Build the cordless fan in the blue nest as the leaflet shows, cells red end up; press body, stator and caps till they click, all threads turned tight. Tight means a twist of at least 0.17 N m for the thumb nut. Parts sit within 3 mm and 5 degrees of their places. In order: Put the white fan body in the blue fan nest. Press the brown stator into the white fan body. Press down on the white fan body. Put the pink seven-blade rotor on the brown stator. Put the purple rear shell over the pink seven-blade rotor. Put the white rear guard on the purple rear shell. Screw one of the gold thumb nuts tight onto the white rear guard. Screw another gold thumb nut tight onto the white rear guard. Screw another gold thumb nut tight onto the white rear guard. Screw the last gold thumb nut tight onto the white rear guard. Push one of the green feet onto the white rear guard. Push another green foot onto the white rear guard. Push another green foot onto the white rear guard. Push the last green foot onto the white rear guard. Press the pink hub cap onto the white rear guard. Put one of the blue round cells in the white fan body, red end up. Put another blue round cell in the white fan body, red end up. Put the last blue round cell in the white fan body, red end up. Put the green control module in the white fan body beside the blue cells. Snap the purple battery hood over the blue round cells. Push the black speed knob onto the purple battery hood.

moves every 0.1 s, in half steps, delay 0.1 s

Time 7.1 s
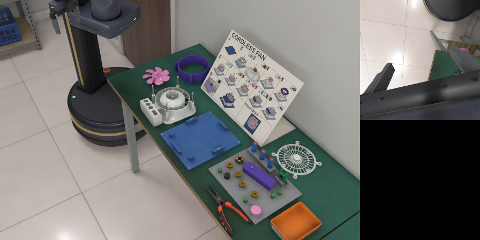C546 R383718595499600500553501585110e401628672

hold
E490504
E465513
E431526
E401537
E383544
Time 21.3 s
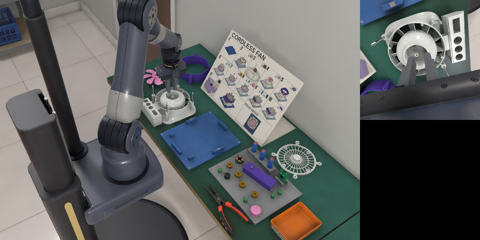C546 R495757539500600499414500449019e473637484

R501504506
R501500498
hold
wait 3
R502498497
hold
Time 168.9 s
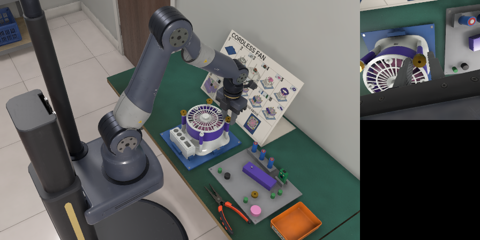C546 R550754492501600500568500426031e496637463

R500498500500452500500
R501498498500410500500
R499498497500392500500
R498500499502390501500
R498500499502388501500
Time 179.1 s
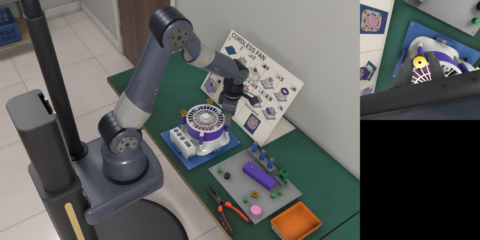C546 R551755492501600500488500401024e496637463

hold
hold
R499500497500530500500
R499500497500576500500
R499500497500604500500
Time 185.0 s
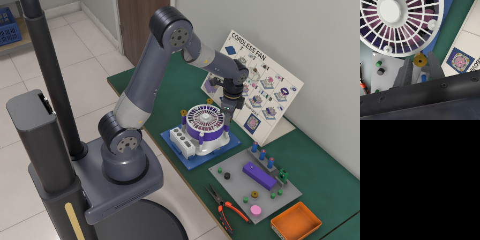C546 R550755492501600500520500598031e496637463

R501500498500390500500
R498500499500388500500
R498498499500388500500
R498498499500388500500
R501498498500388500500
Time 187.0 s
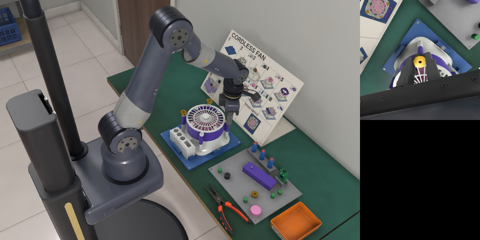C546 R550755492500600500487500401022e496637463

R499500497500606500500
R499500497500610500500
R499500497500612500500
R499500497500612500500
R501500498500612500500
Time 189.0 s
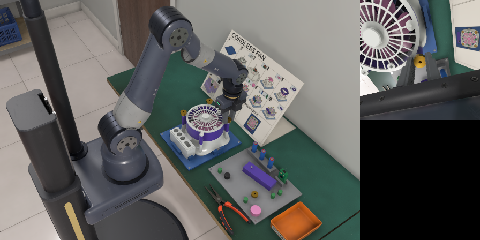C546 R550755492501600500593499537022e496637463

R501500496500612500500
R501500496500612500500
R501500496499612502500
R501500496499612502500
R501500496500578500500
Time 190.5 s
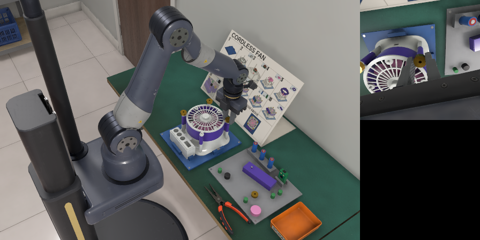C546 R550755492501600500567500426022e496637463

hold
R498498499500498500510
R498498499500498500509
hold
hold
R501500498500496500500
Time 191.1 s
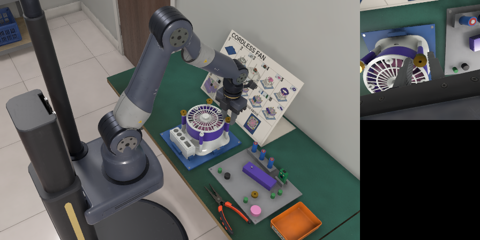C546 R550755492501600500568500426031e496637463

R501500498500460500500
R499500497500414500500
R499500497500392500500
R499500497500384500500
R498498499502384501500
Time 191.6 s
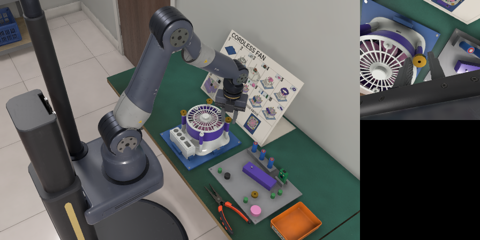C546 R551755492501600500600499492031e496637463

R498498499502384501500
R501498498501386498500
R501500498501384498500
R498500499500386500500
R498500499500384500500
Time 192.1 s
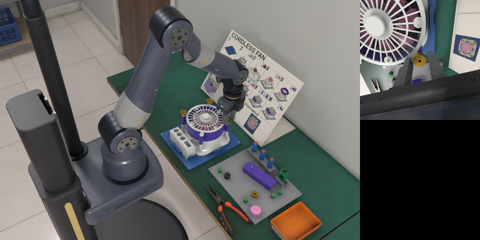C546 R551755492501600500553499585031e496637463

R498498499500384500500
R498498499500386500500
R500498500500384500500
R500500500500384500500
R499500497500384500500
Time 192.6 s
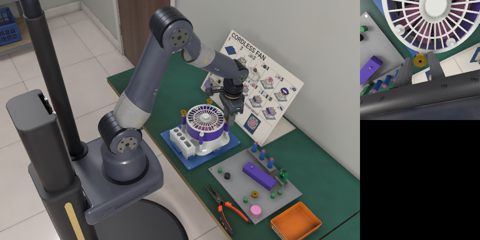C546 R550755492500600500449500586031e496637463

R499500497501384498500
R498498499501384498500
R498498499500388500469
R500498500500424500500
R501500498500470500500
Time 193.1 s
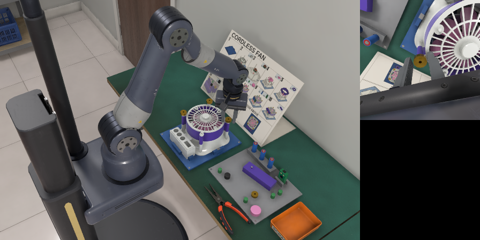C546 R550755492500600500400500506023e496637463

hold
R501500498500504500500
R501500498500538500500
R501500498500584500500
R501500498500608500500
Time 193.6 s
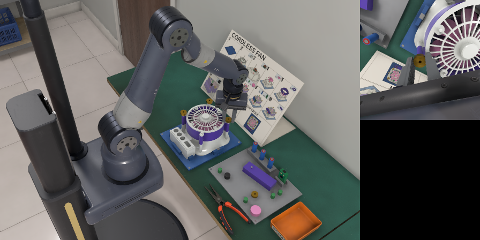C546 R550755492501600500406500533022e496637463

R501500498500614500500
R501500498500616500500
R501500498499616502500
R501500498499616502500
R501500498500616500500
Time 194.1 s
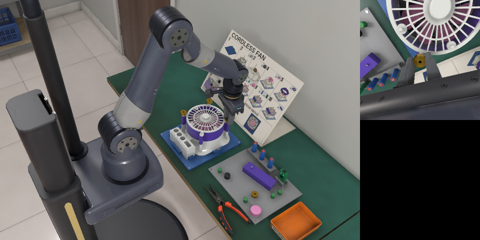C546 R550755492500600500483500598022e496637463

R502500497500614500500
R502500497500614500500
R502500497500616500500
R502500497500616500500
R502500497500614500500
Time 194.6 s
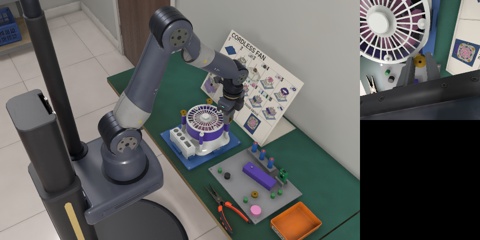C546 R550755492501600501578499563022e496637463

R502500497499614502500
R501500496499604502500
R501500496500586500500
R501500496500580500500
R501500496500576500500
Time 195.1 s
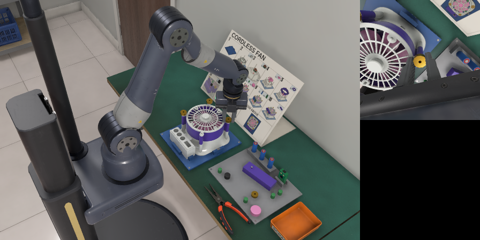C546 R550755492501600501598500480022e496637463

R501500496499552502500
R501500496499522502500
hold
hold
R499500497500500500500
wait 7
R498500499500500500510
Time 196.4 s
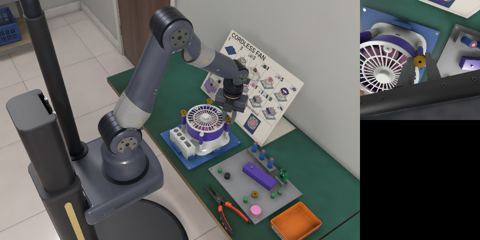C546 R550755492500600501592500460022e496637463

R499500497500502500508
R499500497500504500500
R498498499500504500500
R500498500
hold
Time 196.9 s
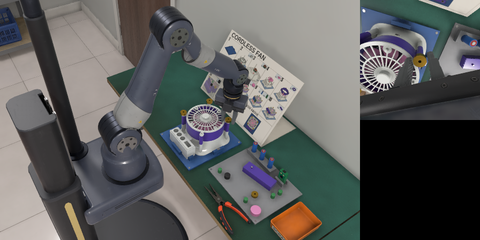C546 R550755492500600500591500458030e496637463

hold
hold
R498488499
R499476497500500500504
R503466488500492500500
R507464471500482500500
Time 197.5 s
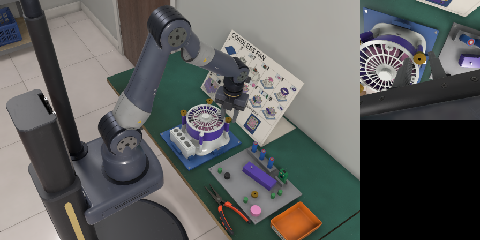C546 R551750491500600500592500460034e494636462

R514478449500458500500
R519496434500434500500
R521510430501424498500
R519518434501422498500
R518522435498414499500
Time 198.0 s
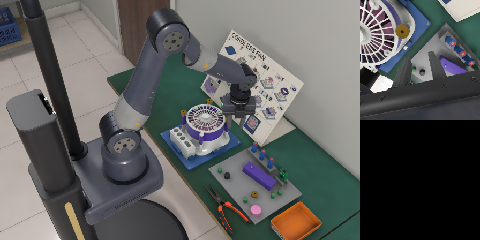C546 R556750474501600501599499516034e495635455

R519522438498408499500
R520526432500406500500
R521530423500406500500
R523530420500406500500
R523530420499404497500
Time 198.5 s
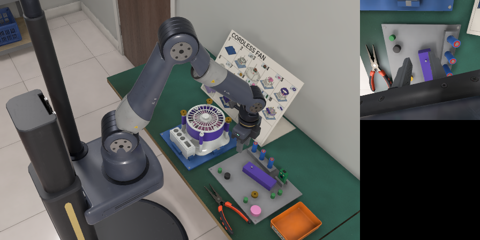C546 R561757455500600501550500586034e503638448

R523532420499404497500
R522530422498404499500
R520524432498406499500
R517522444500408500500
R515520450500420500500
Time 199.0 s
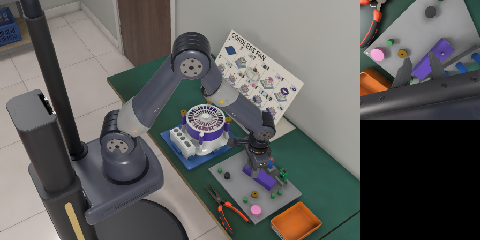C546 R567765435500600501465500594034e511644439

R513520454498440499500
R511522462499466497500
R508524469
R505514482
R502504494
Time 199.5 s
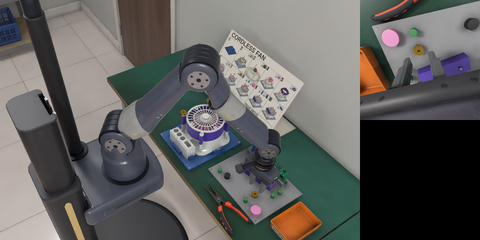C546 R570771426501600501439500579034e516648434

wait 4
R497498501
hold
R499498502
hold
hold
hold
R498516499500512500500
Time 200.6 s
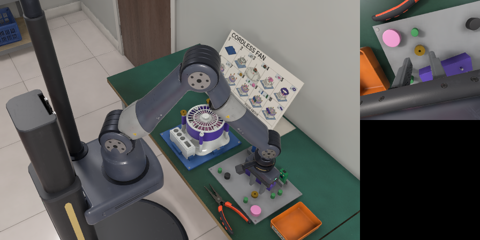C546 R570771426501600500439500580034e516648434

R497532498500520500500
R497536498500518500500
R498534499500512500500
R498532499
R497526501
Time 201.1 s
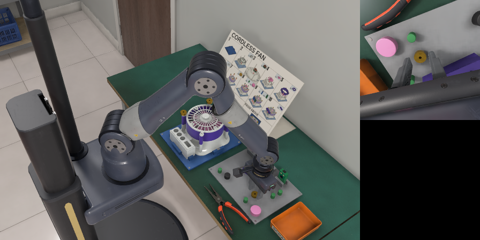C546 R570780426501600500450500587034e521653433

R497514501
hold
R500500500
R500498500500500500466
hold
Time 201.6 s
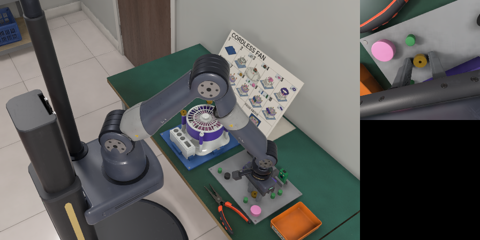C546 R570782426501600500450500587030e522654433

hold
hold
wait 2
R498488499
R497474501
R492456509
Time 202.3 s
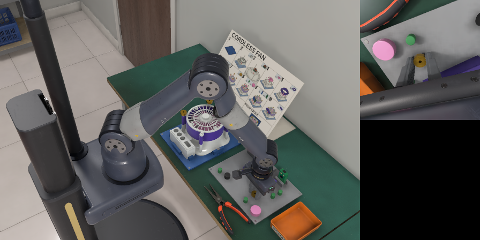C546 R570780426501600500450500587024e520652433

R484442518500496500500
R474448526500472500500
R469462533500446500500
R462470540500422500500
R457470544500406500500
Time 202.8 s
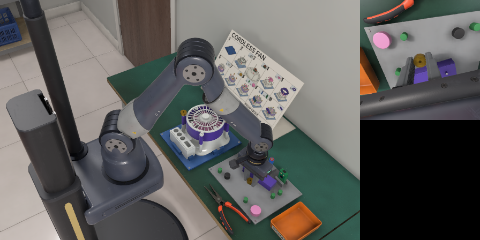C546 R563768434501600500422501563024e510643438

R450466551500400500500
R446464558500400500500
R442462560500400500500
R442460560500398500500
R442460560502398501500
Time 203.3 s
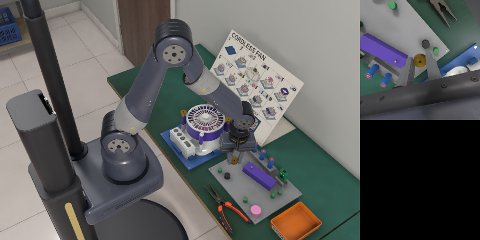C546 R548758449501600500404501472024e494634445

R445462559502400501500
R445462559500400500500
R446464558500400500500
R452468552502400501500
R457472544502402501500
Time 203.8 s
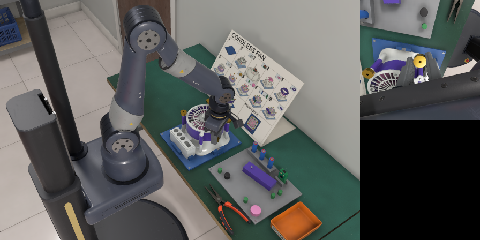C546 R534748465501600500467500406024e478628448

R466476538502412501500
R472482529500430500500
R472490529500458500500
R473494528
R484498518502498501500
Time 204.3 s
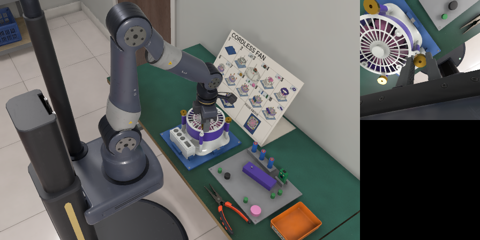C546 R525744474501600500519500402024e470626448

hold
hold
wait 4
R501500498
hold
hold
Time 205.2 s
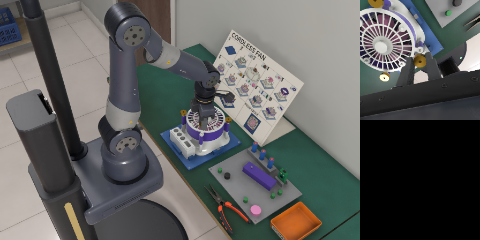C546 R525744475501600500519500402024e470626449

hold
R498520499
R498538499
R500540500
R500530500
R500522500
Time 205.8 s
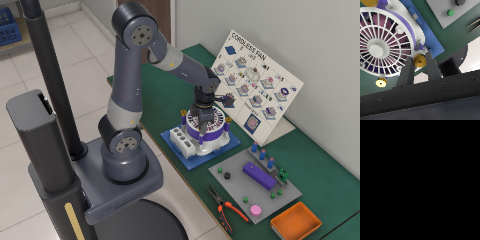C546 R525751475500600500519500402024e476628452

R498516499
R498510499
hold
hold
R500502500500550500500
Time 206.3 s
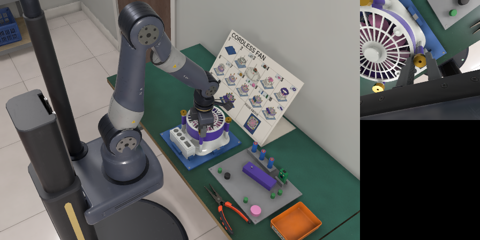C546 R524754475501600500519500402023e478628453

R500502500500598500500
R500502500500616500500
R500502500500620500500
R500502500500618500500
R500502500499620502500
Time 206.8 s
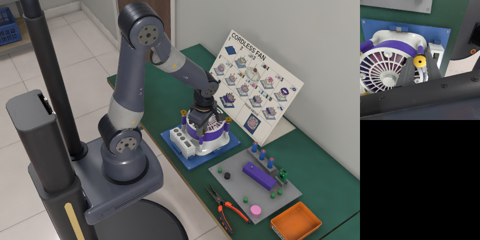C546 R524754475501600500427501432023e478628453

R500502500499620502500
R500502500500618500500
R502502501500618500500
R502502501502620501500
R502502501500620500500
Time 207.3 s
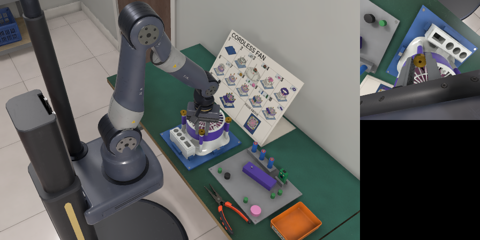C546 R524754475501600500407501536023e478628453

R502502501500618500500
R503502499500618500500
R503502499500618500500
R503502499501620498500
R503502499501620498500
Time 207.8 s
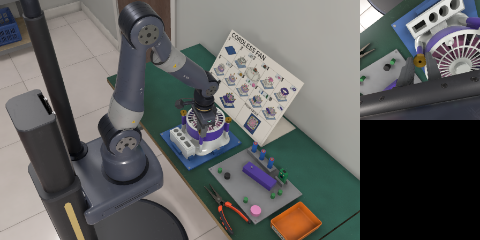C546 R524754475500600500490500599023e478628453

R503502499500620500500
R503502499500618500500
R501502498500618500500
R501502498500618500500
R501502498500618500500
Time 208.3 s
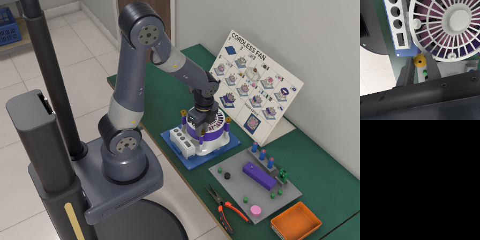C546 R524754476500600500584499554023e478628453

R501502498500620500500
R501502498500620500500
R501502498500618500500
R501502498500618500500
R501502498500610500500
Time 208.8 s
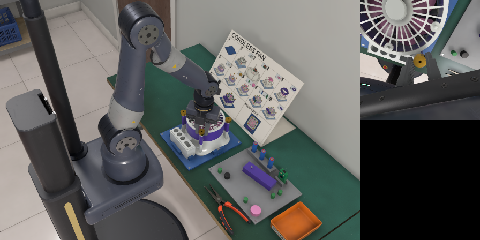C546 R524754476501600500586499449023e478628453

R499502497500570500500
R499502497500526500500
hold
hold
R500500500
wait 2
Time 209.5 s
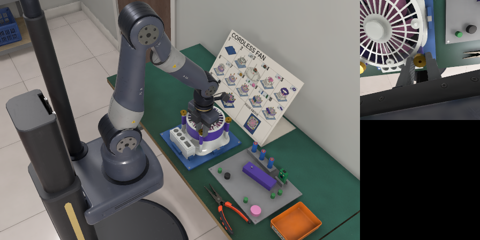C546 R524754476501600500566499425023e478628453

hold
R501500498500500500510
R501500498500500500508
hold
hold
R498498499500498500500
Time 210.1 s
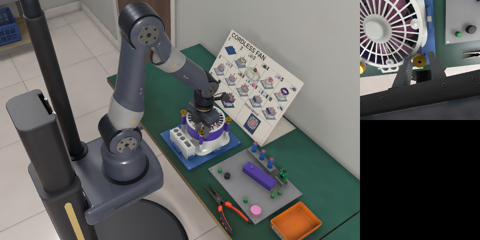C546 R525754475501600500566499425033e478628453

R498500499500462500500
R500502500500414500500
R501502498500388500500
R501500498500384500500
R498500499500384500500
